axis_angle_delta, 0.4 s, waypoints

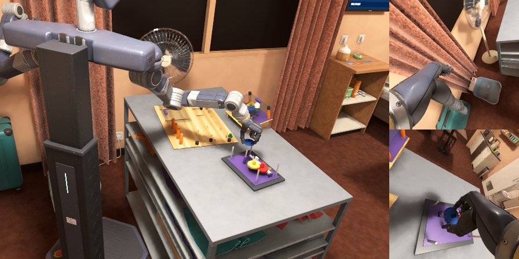R 297 -637 123, 0 0 -100, 39 -92 0, 27, tips 15 18 124, 15 74 125, 6 45 63, -10 42 56, -22 42 51. L 367 495 325, 0 0 -100, -100 0 0, 96, tips 15 12 123, 21 -106 124, 4 -106 125, -13 -107 122, -28 -104 102. Base. Camera -1013 -669 924, 84 19 -52, 28 -96 10

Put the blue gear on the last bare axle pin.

right position: -3.7 -3.5 -2.1; rotation: -0.86 -0.15 -0.49 0.2; gripper: 1.2; thumb: 0.0 1.2 -0.2; index: 0.1 -1.2 -0.2; middle: 0.0 0.0 0.0; ring: 0.0 0.0 0.0; little: 0.0 0.0 0.0
left position: 0.0 -0.1 0.0; rotation: 0.80 -0.58 -0.12 0.1
base: 0.0 0.0 0.0
